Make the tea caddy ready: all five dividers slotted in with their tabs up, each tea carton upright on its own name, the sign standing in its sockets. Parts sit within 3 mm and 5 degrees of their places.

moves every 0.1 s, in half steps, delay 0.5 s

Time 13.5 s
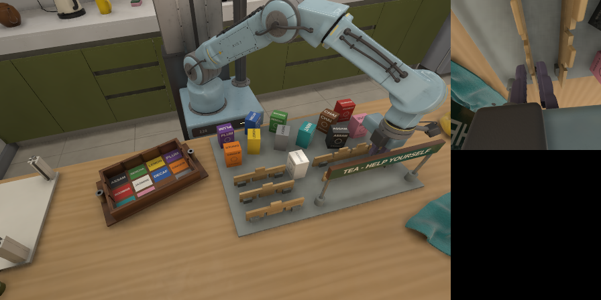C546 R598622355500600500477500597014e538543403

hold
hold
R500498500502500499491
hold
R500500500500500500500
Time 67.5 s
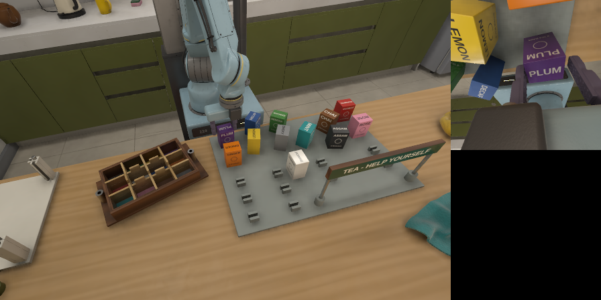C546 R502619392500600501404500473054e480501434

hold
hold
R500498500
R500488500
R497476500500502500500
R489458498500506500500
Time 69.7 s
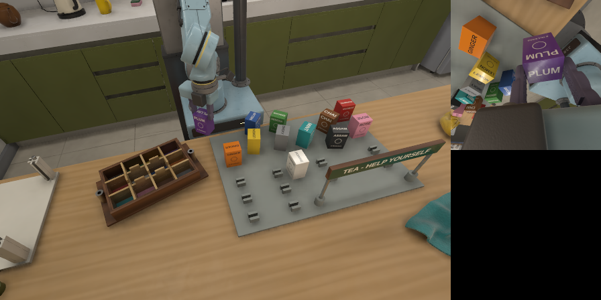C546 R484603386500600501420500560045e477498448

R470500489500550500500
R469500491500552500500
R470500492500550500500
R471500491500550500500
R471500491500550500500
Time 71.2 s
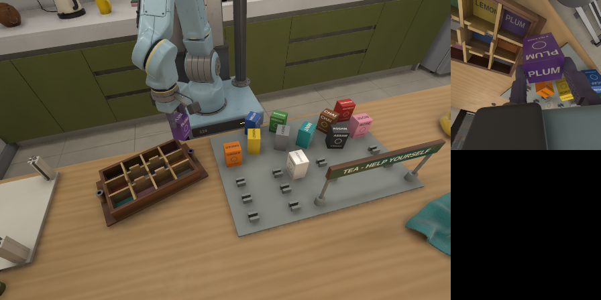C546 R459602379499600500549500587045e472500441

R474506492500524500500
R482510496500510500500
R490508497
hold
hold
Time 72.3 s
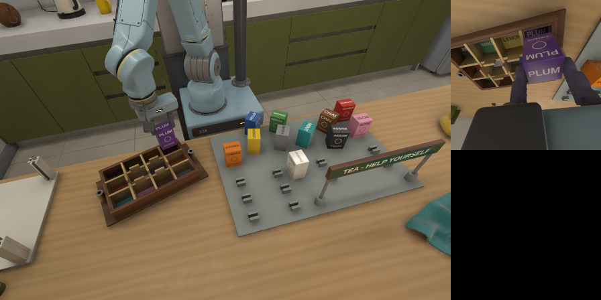C546 R447604375500600501587500550045e468501435

R502538499
R500532500
R501522502
R500514500
R500508500
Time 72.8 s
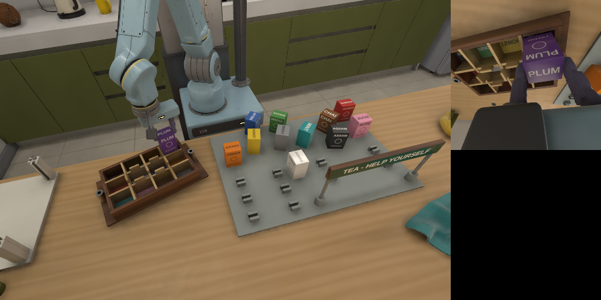C546 R447612375500600501587500550045e466503429

R500502500502500499500
hold
hold
R500500500500500500510
R500500500500500500508
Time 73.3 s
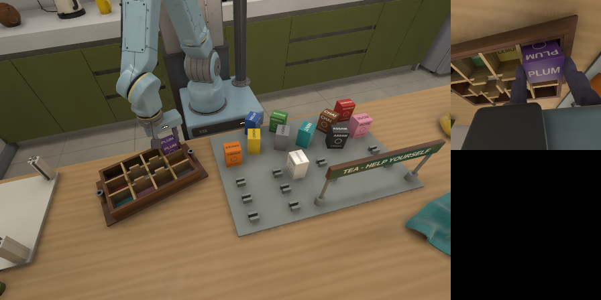C546 R447618375500600501587500550045e465505425

hold
hold
R500498500
R497490500
R499478498
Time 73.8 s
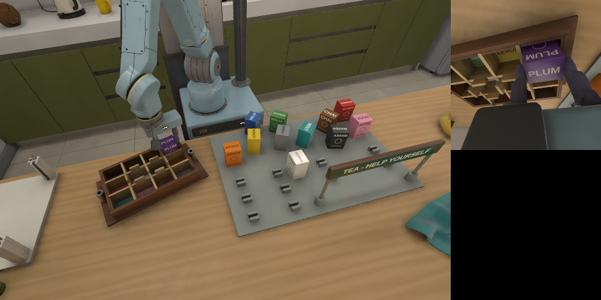C546 R448619375500600501587499550052e465505425

R510462500
R530454503500496500500
R559458509500488500500
R584468513500478500500
R599478517500468500500
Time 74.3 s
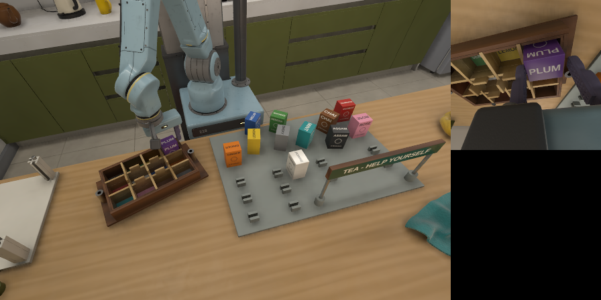C546 R447616375500600501586499550053e465504426

R606486517500460500500
R605492515500458500500
R608496516500456500500
R606498517500456500500
R605500515502456499500
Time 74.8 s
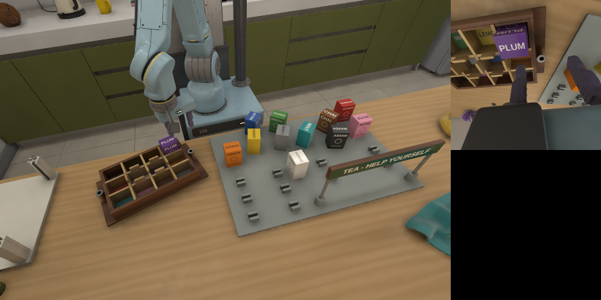C546 R465606378500600501577499563053e473500437

R605500515502456499500
R606500517499456498500
R608500516499456498500
R607500514502456499500e520508476
R605502515502456499500e520510470
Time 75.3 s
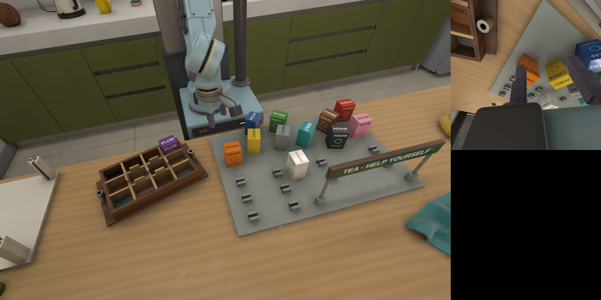C546 R496605382499600501542499591053e479499441

R606500517499456498500
R606500517499456498500
R606500517502456499500
R608500516502456499500
R608500516500456500500
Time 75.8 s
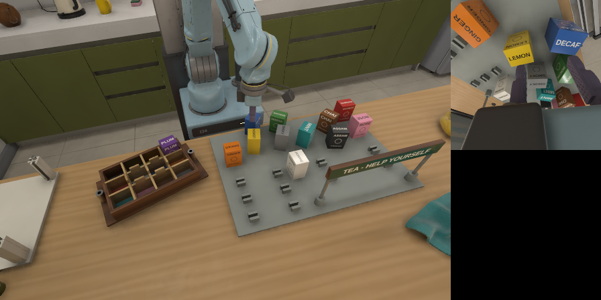C546 R525605387499600501502499600053e485501436

R606502517500456500500
R607504519500456500500e551530458
R605508515500458497500
R604512514500462497500
R589516514500474500500
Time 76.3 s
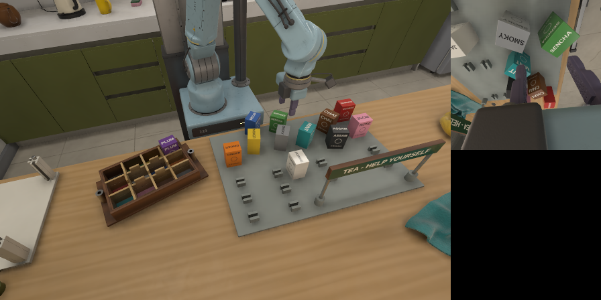C546 R551605391499600501465499594053e496506427

R573522512500486500500
R545524507499494498500
R521522502
R504512499
R500506500500500500500
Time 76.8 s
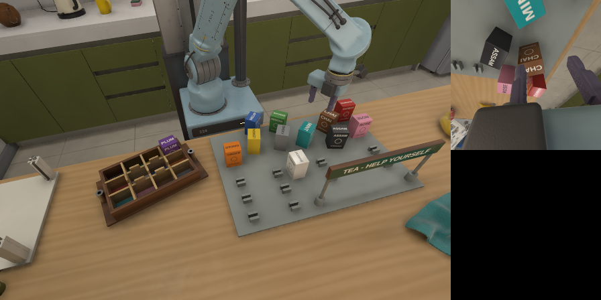C546 R578608395499600501435498576053e512515417

hold
R500500500
hold
hold
R500506500
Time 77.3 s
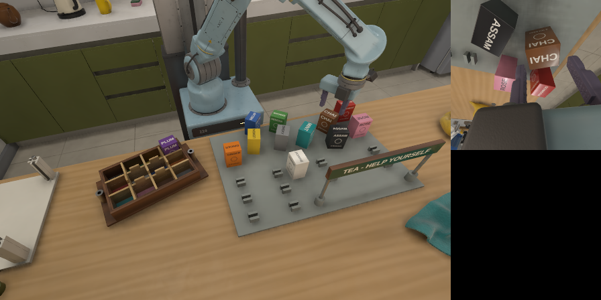C546 R585612396499600501433499574053e518519415

R500514500500502500500
R499524498
R497528500500502500500
R498524501
R498518504
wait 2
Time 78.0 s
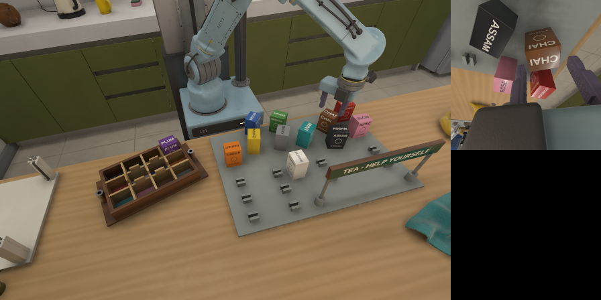C546 R585615396499600501433499575053e519520414

hold
R500500500500500500491
hold
hold
R500500500500500500496
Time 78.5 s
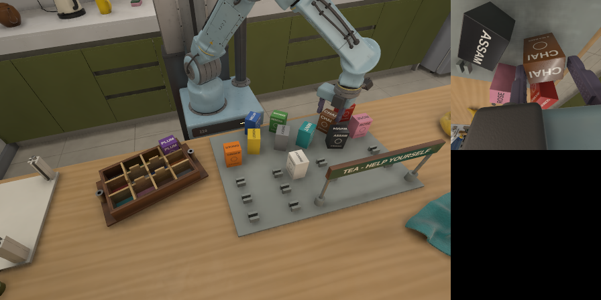C546 R584619396499600501434499575053e520521413

hold
hold
R500494500
R500484500
R497466500e482488503
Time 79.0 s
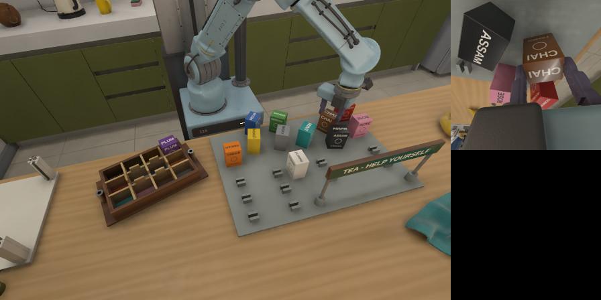C546 R584619396499600501434499575046e520521413

R493444497
R477430492500498500500
R455424486500494500500
R432434478501488502500
R414456471501478502500
R405478468500470500500
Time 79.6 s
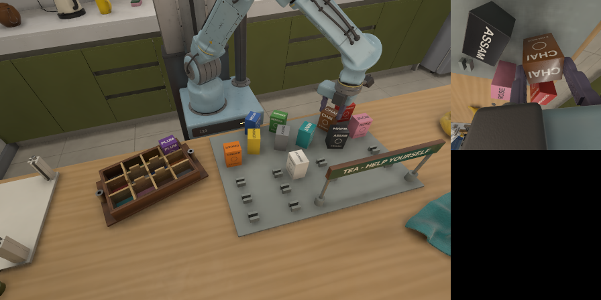C546 R584614396499600501434499575045e516518415

R398490465500466500500
R398498465501466502500
R400500464501466502500e441486511
R398500465500466500500
R397500463500464500500
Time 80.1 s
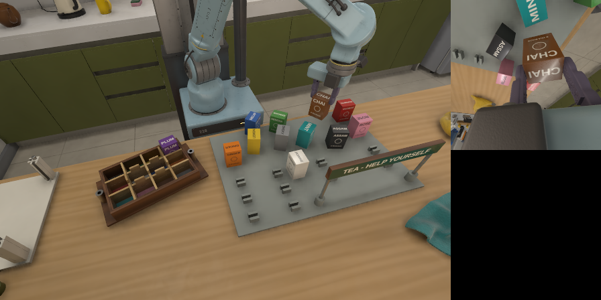C546 R567598390500600501425499566045e500509422

R400500464500464503500
R400500464500464503500
R398500465500464500500
R398500465500466500500
R398500465501466502500
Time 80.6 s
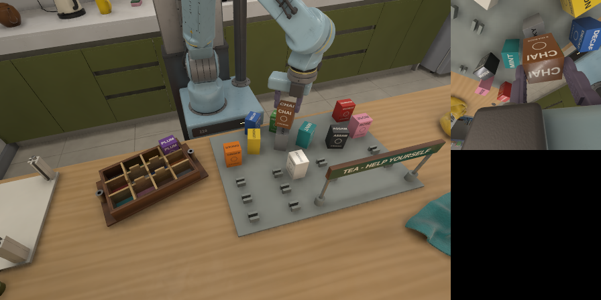C546 R540597381500600501408500538045e484504426

R398500465501464502500e460500502
R400500464498464501500e457502499
R397500463498466501500
R398500465500466500500
R398502465500464500500
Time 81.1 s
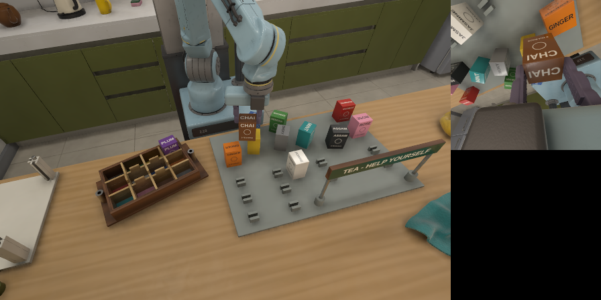C546 R509597370499600501400499502045e474503429

R398506465500464500500
R400510464501466502500
R407514466500474500500
R420518471498484501500
R442522481498490501500
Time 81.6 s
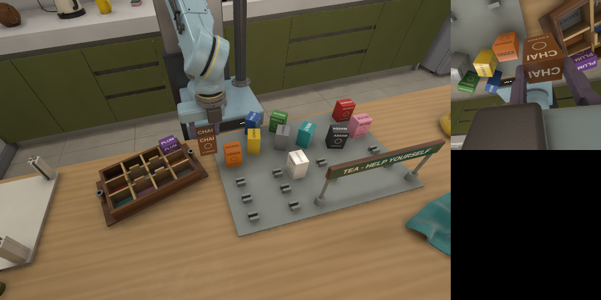C546 R482597361499600501405500470045e463504428

R470524489e475514486
R489518498
R498508501
hold
hold
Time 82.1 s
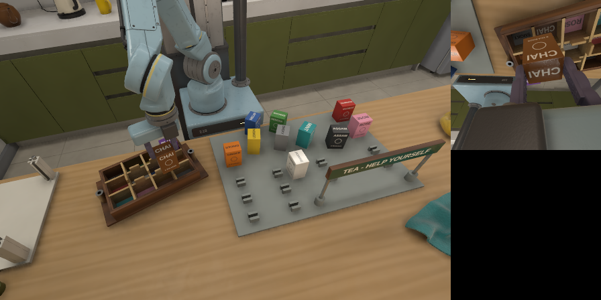C546 R460601353499600501413500451045e452509422

hold
R502504499499502498500
R502510499
R500520500500500497500
R500530500
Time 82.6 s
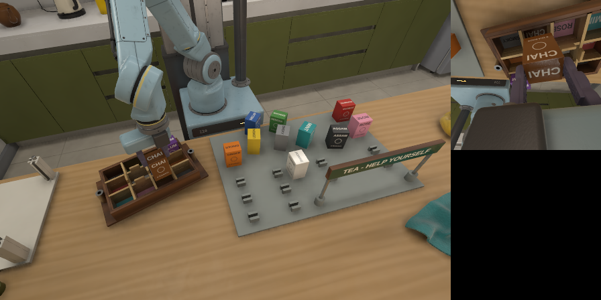C546 R458604353499600501414499450045e450510421

R500538500
R500542500
R499538498
R500532500
R501524502
R500514500
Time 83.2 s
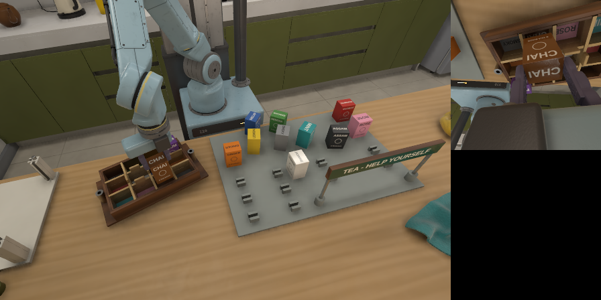C546 R458609352501600500413501450045e448512418

R500506500
hold
hold
hold
R500500500500500500510
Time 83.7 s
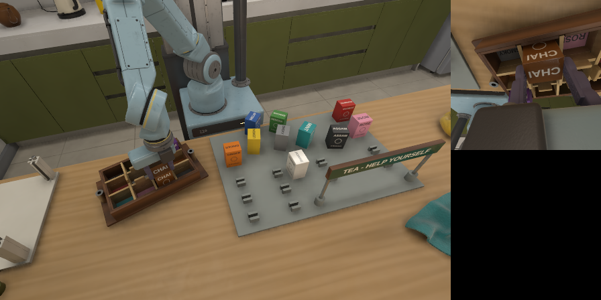C546 R458618353501600501413501450045e447514414

R500500500500500500508
hold
hold
R502494499
R503484500
R510470503
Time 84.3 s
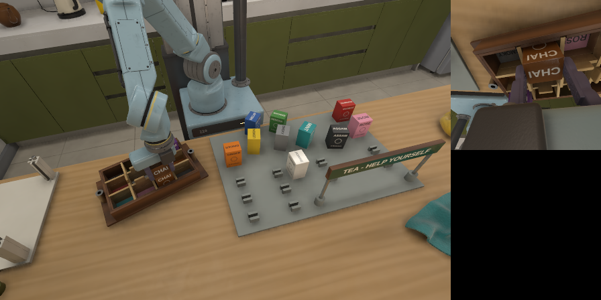C546 R458619353500600500413501450051e447515414

R520456508
R542454514500496500500
R571462523500490500500
R591474530500484500497e537480520
R598484533500476500500e533484515
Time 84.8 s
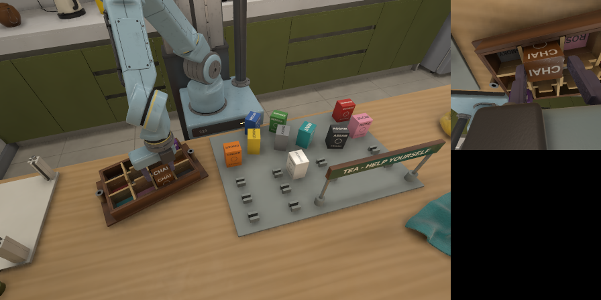C546 R458616353501600500413501450053e448513416

R601490533500472500500e536488509
R602494532500472500500e537492503
R602496532500472500500e533496498
R601500533500472500500
R603500534502472499497
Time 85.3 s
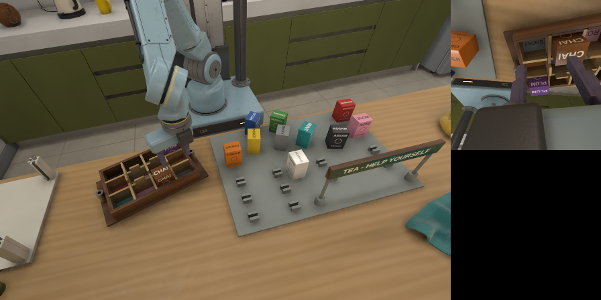C546 R475606358500600500418500443050e457507422

R603500534502470499500
R601502533500472500496
R602500532500472500500
R602500532500472500500
R599500532500472500500
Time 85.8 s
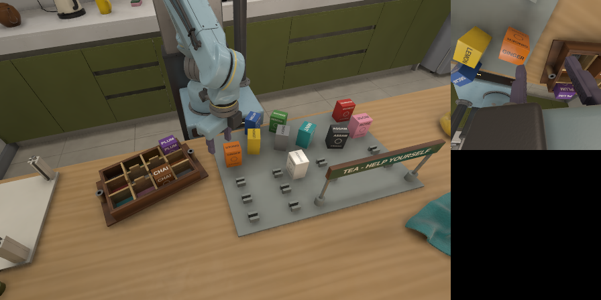C546 R503605367500600500436500423050e467506422

R603500534500470500500e543518467
R603500534499472498500
R601500533502472499500
R602500535500472500500
R602500532500472500500
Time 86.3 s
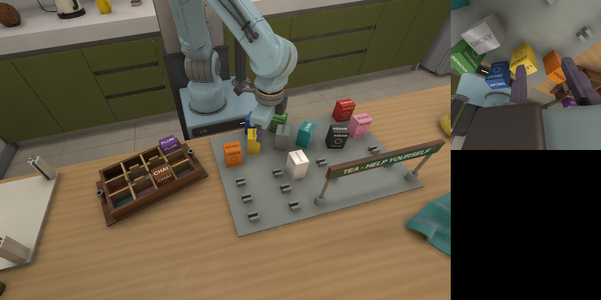C546 R530606376499600500459500409046e478508416

R602500532500472500500
R599502532500472500500
R601502533499472498500e571538478
R603506534500472497500
R602510532502474499500
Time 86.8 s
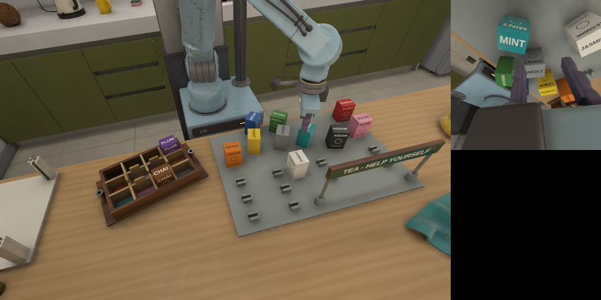C546 R558605385499600500485500401046e493515408

R594514531500478500500
R579518527499486498500
R557522518499494498500
R531524509
R510520503500500500500
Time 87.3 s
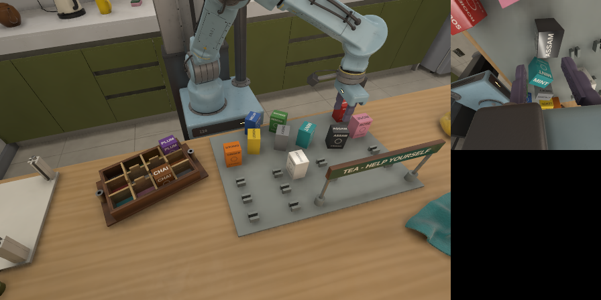C546 R586606394500600500511501401046e514525403

hold
hold
hold
R502506499
R502514499
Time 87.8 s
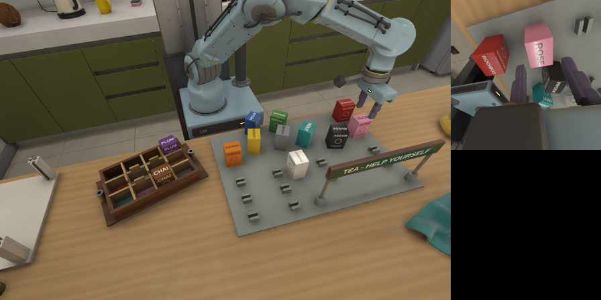C546 R602612399499600500520500402046e526532403

R500524497
R499528498
R500526497
R500518497
hold
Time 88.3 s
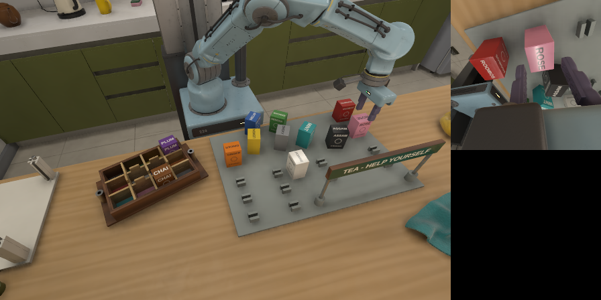C546 R602614399500600500520500402046e526533403

R500502500
hold
hold
R500500500500500500489
hold
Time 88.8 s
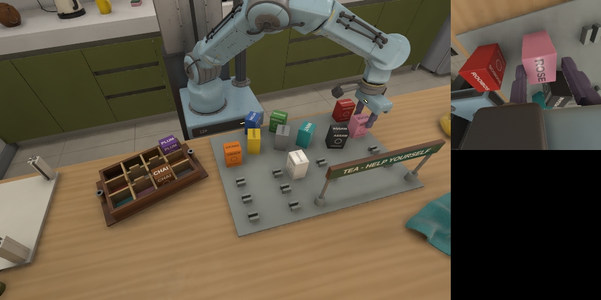C546 R602619398499600500520500402046e527535401

hold
R500500500500500500496
hold
hold
R500494500
R500484500
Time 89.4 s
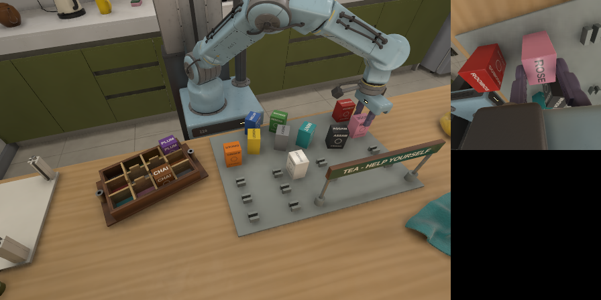C546 R602619398499600500520500402037e527535401

R497466500e490488503
R494446499e481478508
R481428494500502500500e471466514
R465418489500504500500
R442424478500512500500
R423444472500524500500
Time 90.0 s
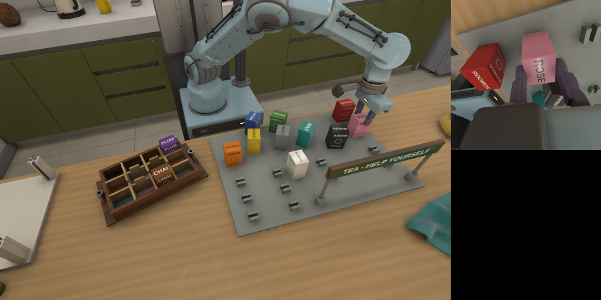C546 R602617398499600500520500402036e526534402

R414466466501536502500
R411484466501544502500
R411496466500550500500
R411500466500552500500e438470520
R412500467500550500500e442474519
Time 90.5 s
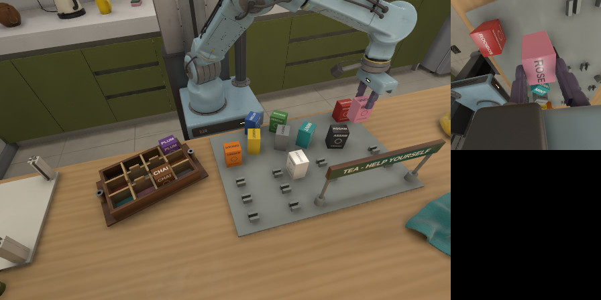C546 R592598395500600500513500401036e512522406

R411500466498550501500
R411498466498550501500
R411500466501550502500
R411500466501550502500
R412500467500550500500
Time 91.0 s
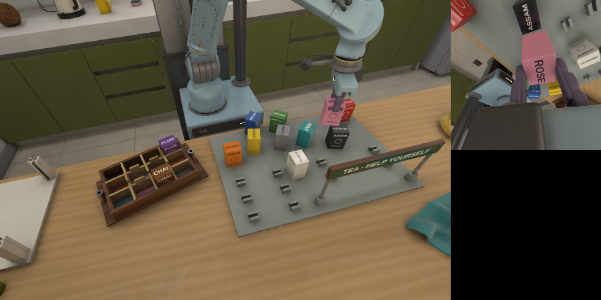C546 R568595385500600500470500405036e495513412

R409500467500550500500
R411500466500550500500
R411500466500550500500
R411498466500550500500
R411500466501550502500
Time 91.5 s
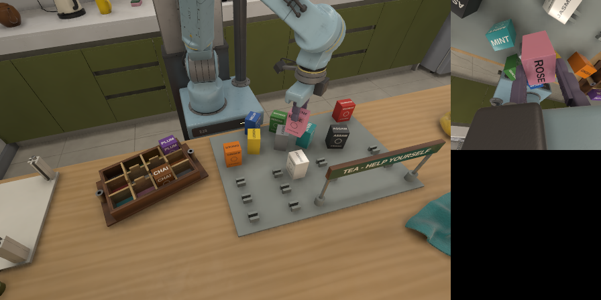C546 R541595376500600500426500432036e484507420

R414500466500548503500e474498504
R411500466498550501500
R409500467500550500500
R411500466500550500500
R411500466500550500500
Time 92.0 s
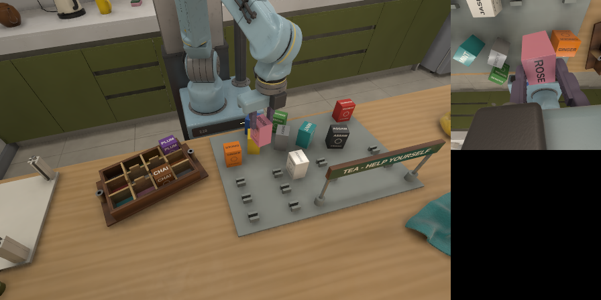C546 R519595367500600500405500469036e477504425

R411500466500550500500
R411500466500552500500
R412500467500550500500
R411500466500550500500
R411502466501550502500
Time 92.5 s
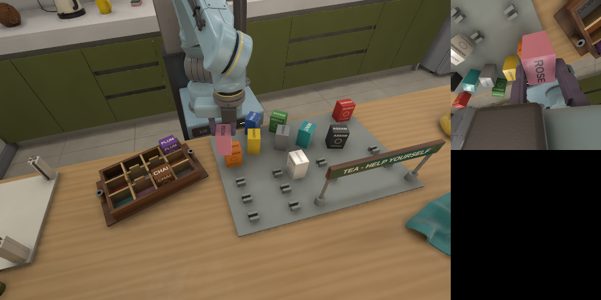C546 R495595358499600500401499515036e471504425

R411504466501550502500
R411508466498548501500
R408514465500544500500e462522468
R415520468500534500500e458526466
R423530472500522500500
